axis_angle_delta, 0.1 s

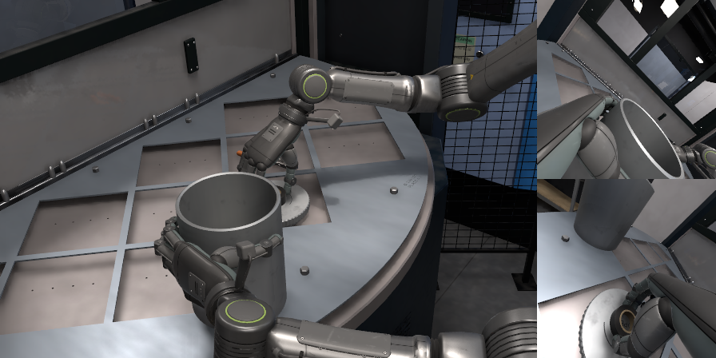R 622 -490 45, 2 -4 -100, 87 50 -1, 54, tips 18 20 148, 25 91 149, 5 93 149, -15 86 145, -32 89 130. L 718 -182 188, -41 -90 -17, -91 41 0, 114, tips 18 25 139, 25 -144 135, 4 -144 136, -15 -141 134, -34 -135 114. Camera 690 589 758, -5 -85 -53, -99 9 -6

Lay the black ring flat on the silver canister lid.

right position: 0.0 -0.1 -0.1; rotation: -0.46 -0.84 0.30 0.1; gripper: 3.9; thumb: 0.0 0.6 0.0; index: 0.0 -0.4 0.0; middle: 0.0 -0.3 0.0; ring: 0.0 0.0 0.0; little: 0.0 0.0 0.0
left position: -0.2 -0.1 0.0; rotation: 0.05 0.05 -1.00 0.3; thumb: 0.0 -0.7 0.3; index: 0.1 0.8 0.3; middle: 0.0 0.3 0.1; ring: 0.0 0.1 0.0; little: 0.0 0.0 0.0
